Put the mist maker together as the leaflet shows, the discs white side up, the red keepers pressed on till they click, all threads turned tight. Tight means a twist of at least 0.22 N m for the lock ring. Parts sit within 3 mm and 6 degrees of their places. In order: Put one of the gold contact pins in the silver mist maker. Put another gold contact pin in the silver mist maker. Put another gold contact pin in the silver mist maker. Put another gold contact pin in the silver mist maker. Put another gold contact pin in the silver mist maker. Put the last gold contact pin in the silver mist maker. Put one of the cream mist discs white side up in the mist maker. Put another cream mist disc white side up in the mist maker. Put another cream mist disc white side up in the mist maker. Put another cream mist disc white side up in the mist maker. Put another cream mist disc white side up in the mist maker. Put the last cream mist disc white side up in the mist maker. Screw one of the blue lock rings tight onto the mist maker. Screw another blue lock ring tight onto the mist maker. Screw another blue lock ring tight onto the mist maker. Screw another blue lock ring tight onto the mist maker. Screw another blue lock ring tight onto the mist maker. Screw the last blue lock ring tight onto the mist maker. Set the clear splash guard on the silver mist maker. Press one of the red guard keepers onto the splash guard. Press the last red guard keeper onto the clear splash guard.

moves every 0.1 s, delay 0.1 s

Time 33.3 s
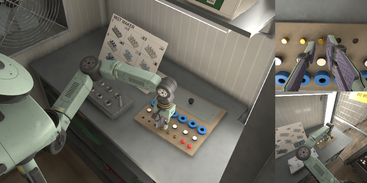C546 R533758449500600500422500562023e452704488

R500505500
R500503500
hold
hold
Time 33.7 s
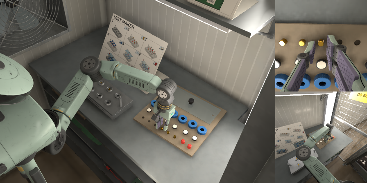C546 R533760449500600500422500562023e452705488

R501500500500500500485
hold
hold
hold
hold
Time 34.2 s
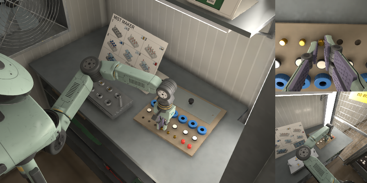C546 R533760449500600500422500562012e452705488

hold
R500500500500500500497
R500500500500500500497
R500500500500500500497
R500500500500500500497
R500500500500500500497
R500500500500500500504
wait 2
R499492500
R498482501
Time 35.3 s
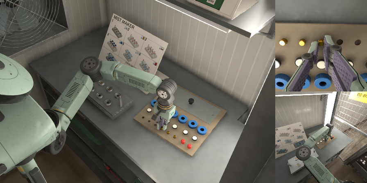C546 R533760449500600500422500562011e452705488

R495469504
R490461506
R482459511
R474462516
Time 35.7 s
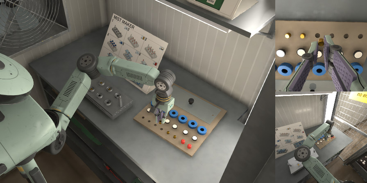C546 R530747451500600500422500562011e449700487

R464467523
R457472527
R450478531
R445483534
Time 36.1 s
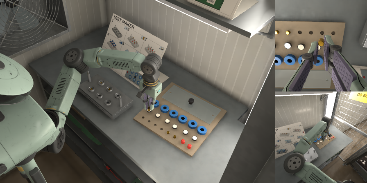C546 R515734460501600500422500562011e435695490

R444489535
R444493535e442506506
R443496535
R442499535e441510499
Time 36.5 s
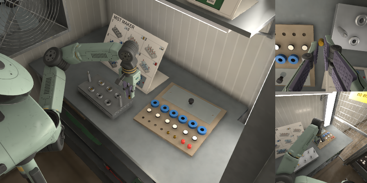C546 R492729474501600500422501562011e412697494

R443503536e438503491
R443508536e438503486
R446515534e440501481
R453522529e450510484
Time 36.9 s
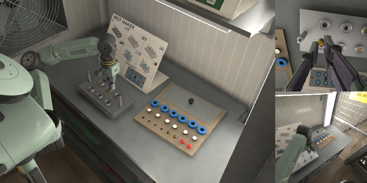C546 R469731488501600500422501562011e386699491

R464530523e461512487
R476535515e471507488
R487532508e482502491
R495523503
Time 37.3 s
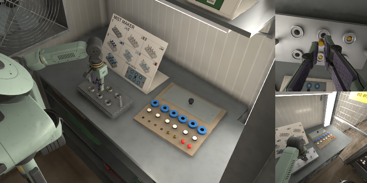C546 R455743497500600500422500562011e369703485

R499512501
hold
hold
hold
R500501499
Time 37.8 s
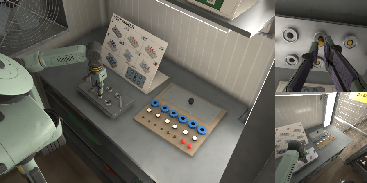C546 R455748497500600500422500562011e367704484

R500502500
R500504500
R500505500
R500506500
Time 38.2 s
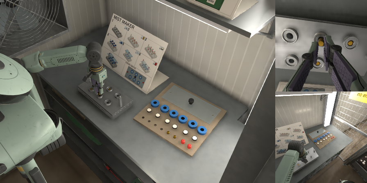C546 R455749497500600500422500562011e367704485

R500506500
R500506500
hold
hold
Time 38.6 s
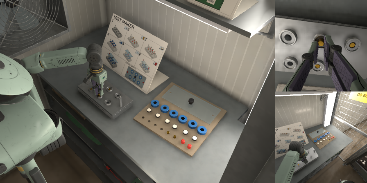C546 R455751497500600500422500562011e366706485

hold
R500500500500500500510
R500500500500500500509
hold
hold
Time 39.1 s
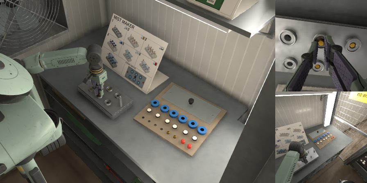C546 R455751497500600500422500562015e366706485

R500498500
R501491500
R503482499
R509471494
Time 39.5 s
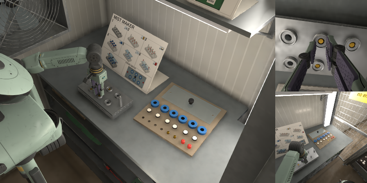C546 R455750497500600500422500562020e367705485

R517464488
R531465480e531472503
R543470473500500500503
R552479467
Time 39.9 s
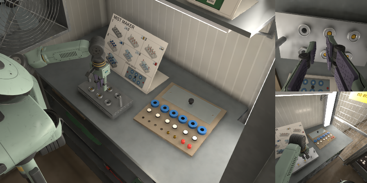C546 R462737493500600500422500562020e374697485

R555486465e558490514
R558493463e563495513
R558498463e566501511
R559500462e568502506
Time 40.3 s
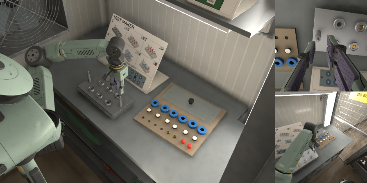C546 R484730479500600500422500562023e397691490

R560501462
R558503464e565501494
R559506463e567509492
R558512463e565512488
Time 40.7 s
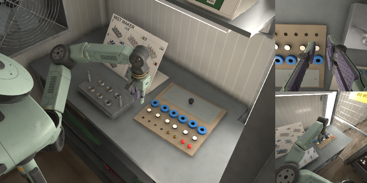C546 R508730464499600500422499562023e425690490

R556518465
R550525469
R544531473
R531537482
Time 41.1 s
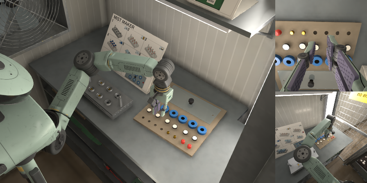C546 R531737449499600500422499562023e450695484

R521541488
R511536495
R504526499
R500513500
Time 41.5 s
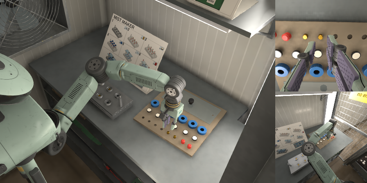C546 R541752443499600500422499562023e460701482

hold
hold
R500500501
hold
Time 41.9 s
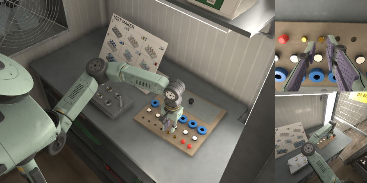C546 R541755443500600500422500562023e460703482

hold
R500504500
R500509500
R500511500
R500509500
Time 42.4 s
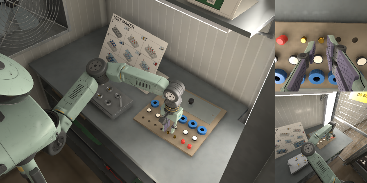C546 R541758443500600500422500562023e460704483

R500506500
R500504500
R500503500
hold
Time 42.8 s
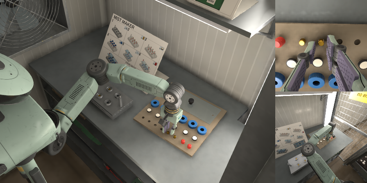C546 R541760443500600500422500562023e460705483

hold
R500500500500500500485
hold
hold
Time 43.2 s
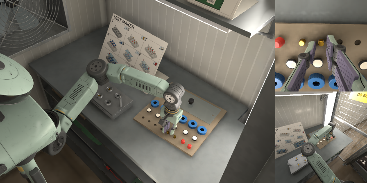C546 R541760443500600500422500562019e460705483

hold
hold
hold
R500500500500500500497
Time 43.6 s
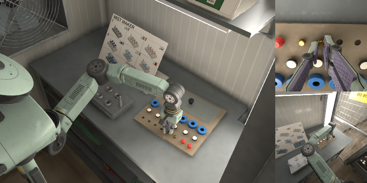C546 R541760443500600500422500562011e460705483

R500500500500500500497
R500500500500500500504
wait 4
R500491500
R500481501
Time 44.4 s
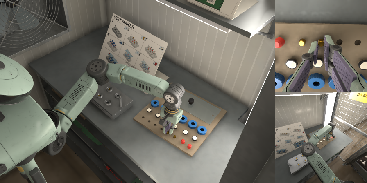C546 R541760443500600500422500562011e460705483

R497469504
R492462507
R484461513
R477464520
